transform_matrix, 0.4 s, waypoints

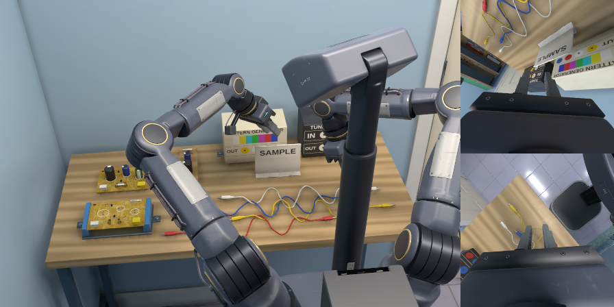R 421 -132 164, -21 -31 -93, -81 59 -2, 22. L 604 60 197, 20 -54 -82, 75 62 -22, 30. Base. Camera -735 232 1165, 79 -3 -61, -7 -100 -4
right matrix: -0.554 -0.805 -0.211 0.421 -0.742 0.592 -0.315 -0.132 0.379 -0.017 -0.925 0.164; gripper: 0.022
left matrix: -0.624 0.754 0.204 0.604 0.570 0.618 -0.541 0.060 -0.534 -0.221 -0.816 0.197; gripper: 0.030
base: 0.000 0.000 0.000

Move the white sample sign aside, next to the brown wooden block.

right matrix: -0.163 -0.983 -0.086 0.471 -0.886 0.184 -0.426 -0.151 0.434 0.007 -0.901 0.106
left matrix: -0.268 0.960 0.074 0.626 0.804 0.266 -0.532 0.060 -0.531 -0.083 -0.843 0.165
